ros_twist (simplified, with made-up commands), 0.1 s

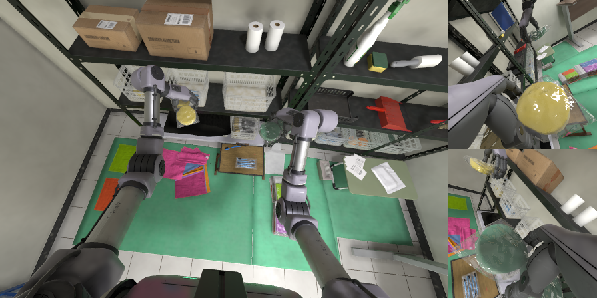R 580 -211 912, 2 2 -100, 81 59 2, 72, tips 16 0 124, 24 87 125, 5 88 126, -14 84 122, -36 83 109. L 646 221 919, 1 -3 -100, -35 94 -3, 74, tips 15 2 124, 24 -87 125, 5 -87 125, -14 -83 122, -36 -83 109. Base. Camera 216 5 1525, 36 3 -93, 8 -100 0

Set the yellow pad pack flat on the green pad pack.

right_twist: {linear: {x: 0.000, y: 0.000, z: 0.000}, angular: {x: 0.00, y: 0.00, z: 0.00}}
right_gripper: {position: 0.057}
right_thumb: {thumb_x: 0.000, thumb_y: 0.000, thumb_z: 0.000}
right_index: {index_x: 0.000, index_y: 0.000, index_z: 0.000}
right_middle: {middle_x: 0.000, middle_y: 0.000, middle_z: 0.000}
right_ring: {ring_x: 0.000, ring_y: 0.000, ring_z: 0.000}
right_little: {little_x: 0.000, little_y: 0.000, little_z: 0.000}
left_twist: {linear: {x: 0.000, y: 0.000, z: 0.000}, angular: {x: 0.00, y: 0.00, z: 0.00}}
left_gripper: {position: 0.059}
left_thumb: {thumb_x: 0.000, thumb_y: 0.000, thumb_z: 0.000}
left_index: {index_x: 0.000, index_y: 0.000, index_z: 0.000}
left_middle: {middle_x: 0.000, middle_y: 0.000, middle_z: 0.000}
left_ring: {ring_x: 0.000, ring_y: 0.000, ring_z: 0.000}
left_little: {little_x: 0.000, little_y: 0.000, little_z: 0.000}
cmd_vel: {linear: {x: 0.011, y: 0.078}, angular: {z: 0.14}}
